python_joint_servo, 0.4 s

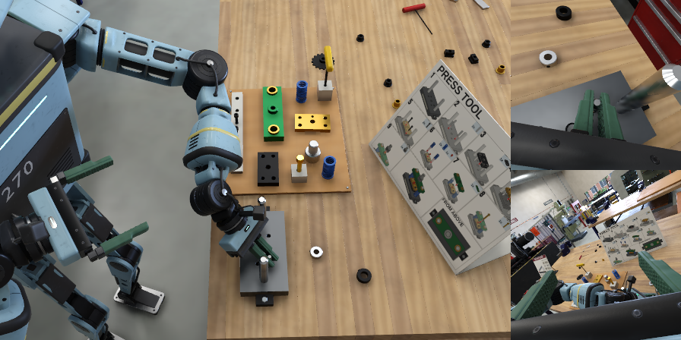R joints 62 31 -16 137 -114 68 37, 410 -86 454, 56 83 -9, 77 -55 -33, 110. L joints 80 26 -93 92 24 -60 -105, 592 76 43, 71 -12 -69, -17 -98 0, 8. Torso joints 501. Base. Camera 771 -382 1102, -24 52 -82, 93 38 -3
right.servo_j([1.074, 0.538, -0.271, 2.385, -1.994, 1.193, 0.639])
right.gripper.move(0.110)
left.servo_j([1.390, 0.449, -1.616, 1.603, 0.423, -1.046, -1.827])
left.gripper.move(0.008)
torso.move(0.501)
base.move(0.000, 0.000, 0.000)

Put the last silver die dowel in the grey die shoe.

left.servo_j([1.390, 0.450, -1.617, 1.600, 0.428, -1.046, -1.830])
left.gripper.move(0.020)
